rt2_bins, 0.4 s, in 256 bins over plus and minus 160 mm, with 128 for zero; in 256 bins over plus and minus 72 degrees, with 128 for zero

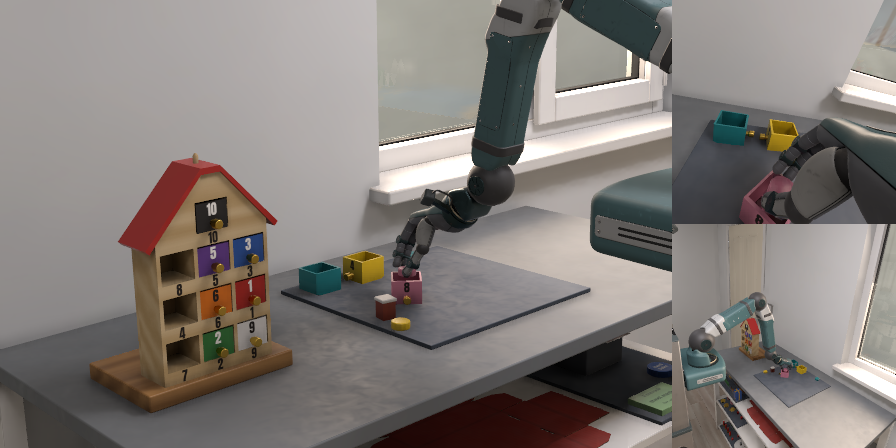R 627 77 69, 26 37 -89, 91 -39 10, 23, tips 15 29 124, 21 65 125, 4 68 125. Base. Camera -755 1270 638, 77 -58 -26, -61 -79 -3

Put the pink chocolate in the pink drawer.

0 128 128 128 128 128 128 163 128 121 128 128 132 127 128 134 129 128 128 128
